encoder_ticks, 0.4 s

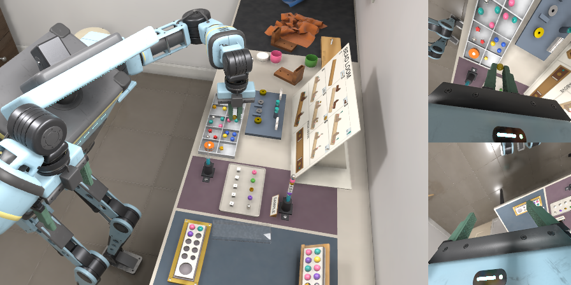R joints 155 52 -72 119 -47 115 -100, 326 -236 336, 0 0 -100, 0 100 0, 110. L joints 127 67 -83 114 97 -100 -14, 458 342 129, 1 0 -100, 89 46 1, 14. Torso joints 350. Base. Camera 790 -550 1031, -28 62 -73, 91 42 0
3809,2641,1226,3397,1516,3360,910,110,3489,2806,1102,3343,3146,910,1884,14,350,0,0,2048

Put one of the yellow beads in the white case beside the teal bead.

3805,2644,1224,3401,1514,3356,910,110,3487,2593,1086,3262,3141,932,2131,10,353,0,0,2048
